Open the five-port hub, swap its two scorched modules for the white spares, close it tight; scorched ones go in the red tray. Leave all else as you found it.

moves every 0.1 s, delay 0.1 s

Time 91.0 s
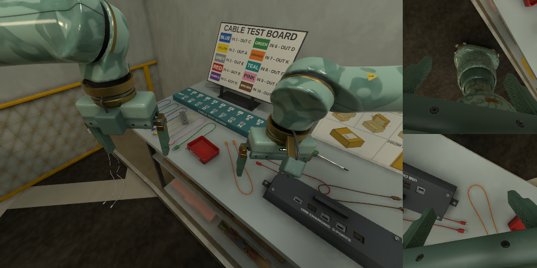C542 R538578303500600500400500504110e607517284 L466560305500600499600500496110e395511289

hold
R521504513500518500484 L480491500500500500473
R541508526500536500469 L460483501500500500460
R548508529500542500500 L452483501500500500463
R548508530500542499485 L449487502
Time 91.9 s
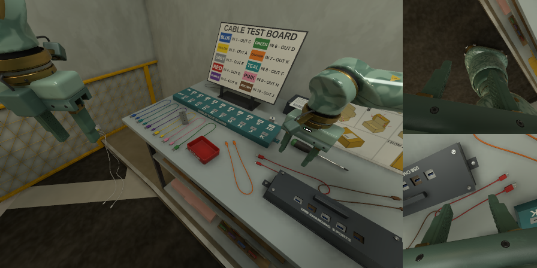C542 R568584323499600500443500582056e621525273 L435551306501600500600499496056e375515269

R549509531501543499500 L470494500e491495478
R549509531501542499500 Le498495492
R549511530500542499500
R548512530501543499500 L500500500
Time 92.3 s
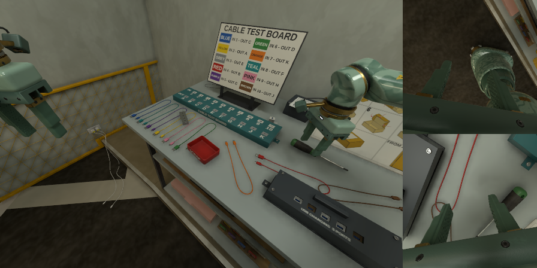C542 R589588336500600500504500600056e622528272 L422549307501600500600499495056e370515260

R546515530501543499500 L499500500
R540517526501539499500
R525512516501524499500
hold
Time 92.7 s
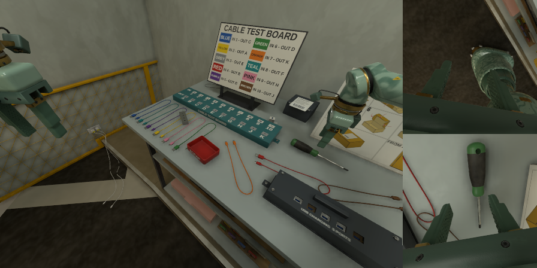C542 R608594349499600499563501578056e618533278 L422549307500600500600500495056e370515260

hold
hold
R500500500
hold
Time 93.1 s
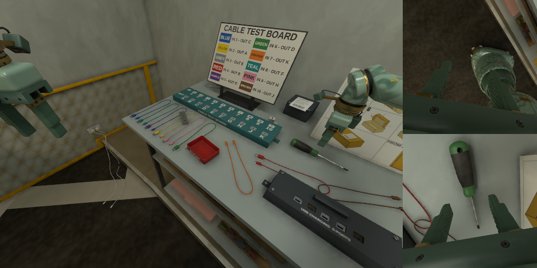C542 R611595350500600500568500573056e617534279 L422549307500600500600500495056e370515260

R500508500500501500492
R499523499
R499534499
R499536499501500500500
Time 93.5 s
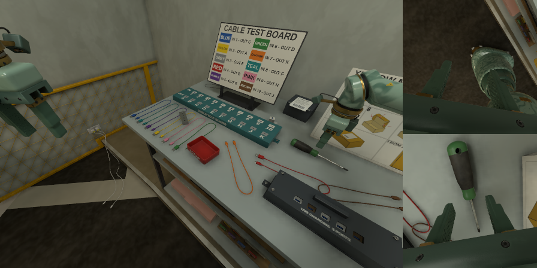C542 R611600350500600500569500573048e617536279 L422549307500600500600500495056e371515260

R499529499
R499519499
R499510499
hold
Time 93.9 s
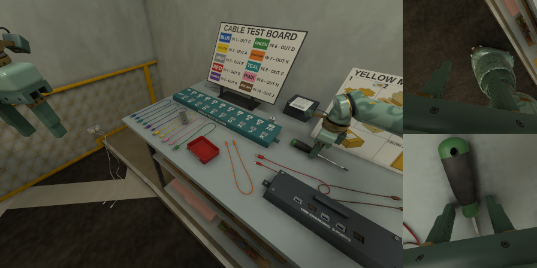C542 R610613350500600500569500573048e616543280 L422549307500600500600500495056e370515260

hold
hold
R500499500500500500460
R500499500500500500460
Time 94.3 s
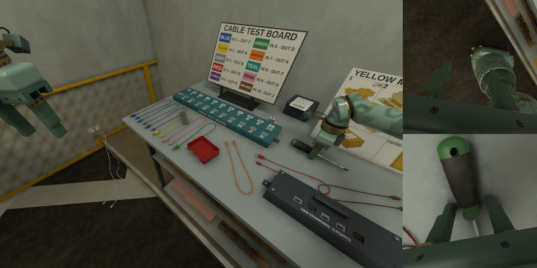C542 R610614350500600500569500573048e616543280 L422549307500600500600500495056e370515260

R500499500500500500460
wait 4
R500499499
hold
hold
hold
R500481499
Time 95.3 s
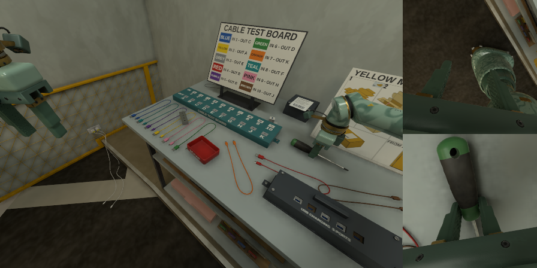C542 R610614350500600500569500573026e616543280 L422549307500600500600500495056e370515260

R500464499
R500459499
R497460498500499501500
R478466493500496505500
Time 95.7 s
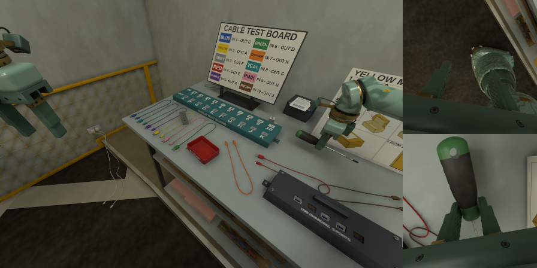C542 R610600350500600501569499573026e618537278 L422549307500600500600500495056e370515260

R457472487500492509500
R448478483501490510500
R444482482501490511500
R444486481501490511500
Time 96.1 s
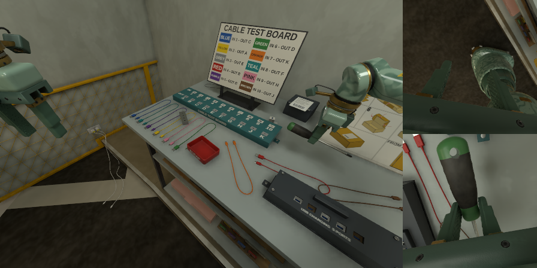C542 R592588344488599502559506581026e621532275 L422549307500600500600500495056e370515260

R442487481502490511500
R442487481503490511500
R443487481503490511500
R442487482503490511500
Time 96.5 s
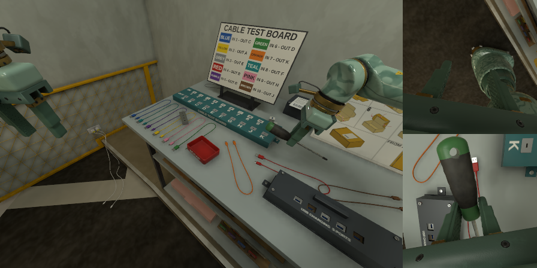C542 R567582336473596502544511589026e621533274 L422549307500600500600500495056e370515260

R441487482504490512500e494504508 L504499500500500499500
R442487481504490512500e492503509 L524494503500500491500
R443487481504491511500 L546490507500500483500
R443487482505491511500 L555488509500500481500
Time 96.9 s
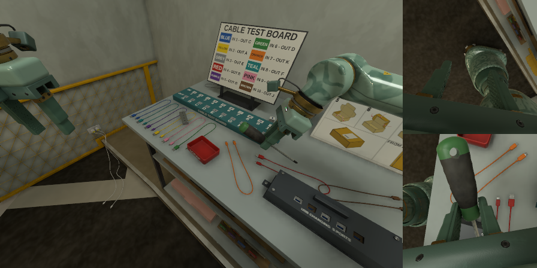C542 R542577328457590502529511595026e619535277 L429547308509600500599491496056e371515262

R442487481506491511500 L556488509499500480500
R442486482506491511500 L556488509499500479500
R441486481506491512500 L557489508500500478500
R442486481506491512500 L557493507500500478500
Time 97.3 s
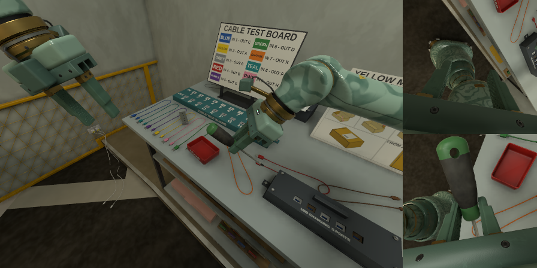C542 R516571320444583503514506599026e612538284 L454542312538592498592462496056e377513270

R446487482506492511500 L557499506499500478500
R466491489504496507500 L553512504499500478500
R489496496 L543521501500500480500
L526515499500500488500
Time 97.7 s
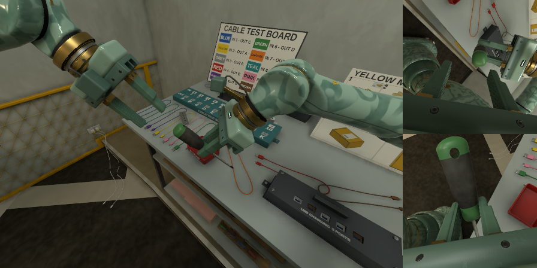C542 R499567314434575503505500600026e603540291 L478545315565576496576435497056e381518279

L509505499500499495500
hold
hold
L500500499
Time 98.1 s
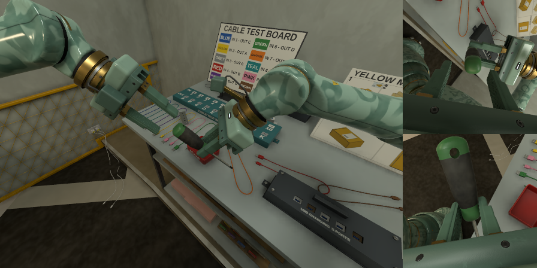C542 R499567314434575503505500600026e603541291 L482548315571571497571429497056e381523281

hold
R500500500
L500500498
hold
hold
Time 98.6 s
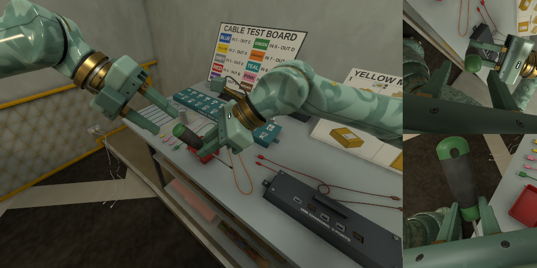C542 R499567314434575503505500600026e603541291 L482548314571571497571429497056e381523280

L501499500
hold
B499499497
B497494489
B494488477
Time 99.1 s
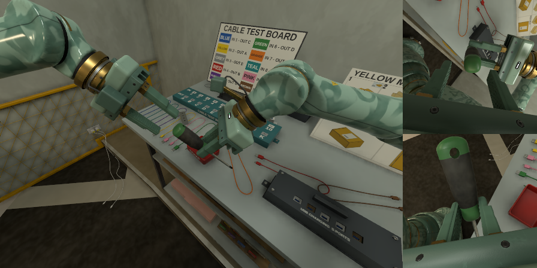C542 R499567314434575503505500600026e603541291 L482548314571571497571429497056e381523281

B491482464
B487477453
B484472444
R501499498 B482469437
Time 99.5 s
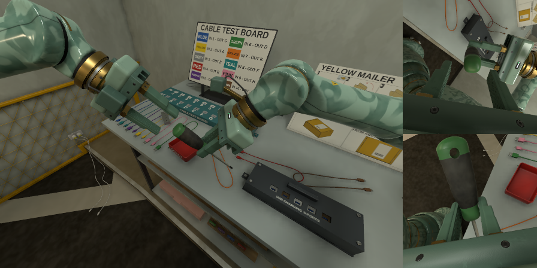C542 R499567314434575503505500600026e603541291 L482548314571570497570429497056e381523280

B481466432
B479464428
B478464426
B479464426
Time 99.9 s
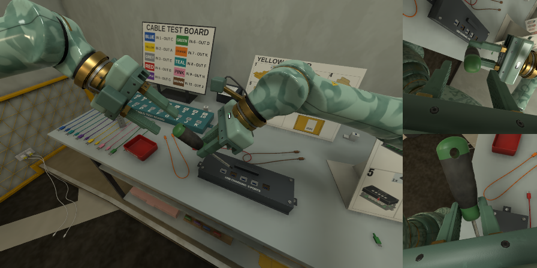C542 R499567314434575503505500600026e603541291 L482548314571571497571429497056e381523280

R499499498 L499499498 B480465429
B481467434
B483471440
B485475448
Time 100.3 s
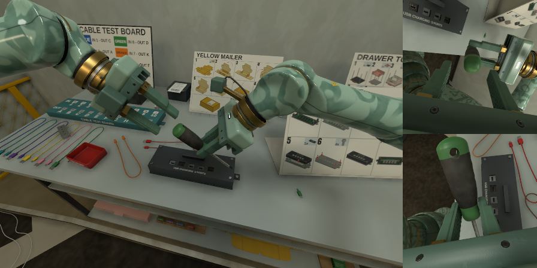C542 R499567314434575503505500600026e602541291 L482548314571571497571429497056e381523280

B489479458
B492484469
B495491482
hold
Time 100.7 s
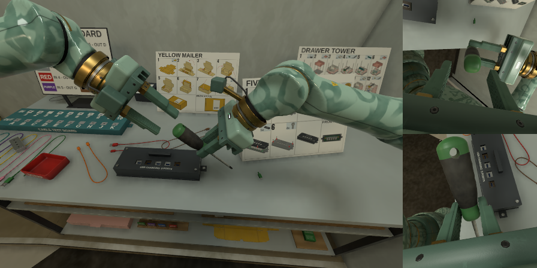C542 R499567314434575503505500600026e602541291 L482548314571571497571429497056e380523281

hold
hold
hold
hold
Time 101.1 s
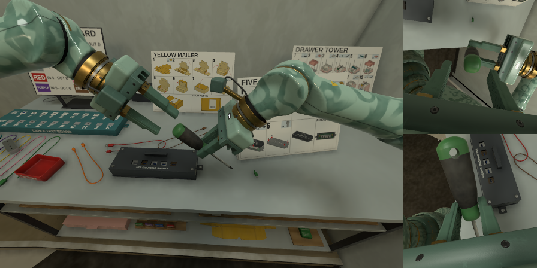C542 R499567314434575503505500600026e603541291 L482548314571571497571429497056e381523280

hold
hold
L515513499500501500496
L530525498
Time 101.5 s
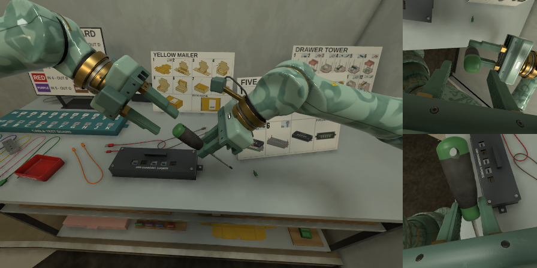C542 R499567314434575503505500600026e603541291 L482548314571571497571429497056e381523281

L535530498499501500500
L532528497499501500500
L522520497
L512511498500500500500
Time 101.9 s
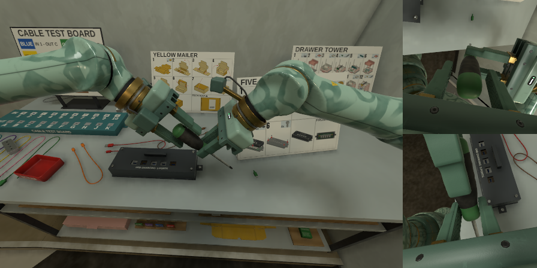C542 R499567314434575503505500600026e602541291 L496560313571571495571429497052e389526290

L504504499
L501501500
hold
hold
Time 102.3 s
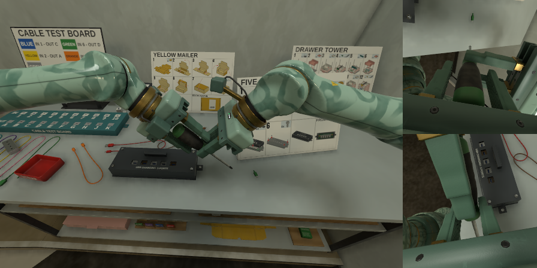C542 R499567314434575503505500600026e603541291 L499563313570571494571429497052e392527292

L500499499500500500460
L500499499500500500460
L500500499500500500460
L500499499500500500490
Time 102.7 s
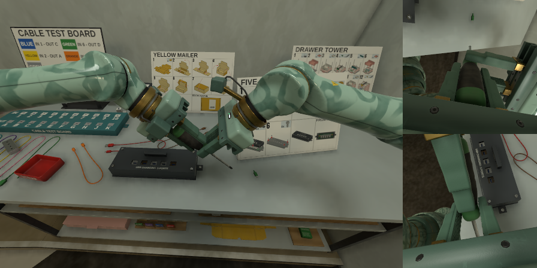C542 R499567314434575503505500600026e603541291 L499563313570571494571429497029e392527292

L500499500500500500490
L500499500500500500490
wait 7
L500499500
hold
hold
R500500499500500500521
hold
hold
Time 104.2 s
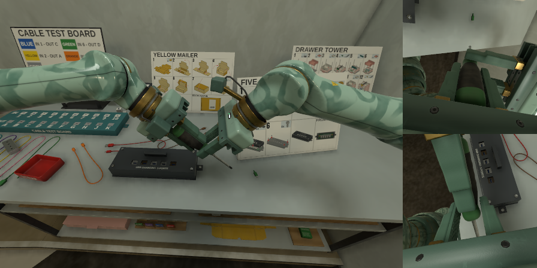C542 R499567314434575503505500600046e603541291 L499563313570571494571429497029e392527292

hold
R508490499
R521475499
R536474495500500496500 L500498499509509501500
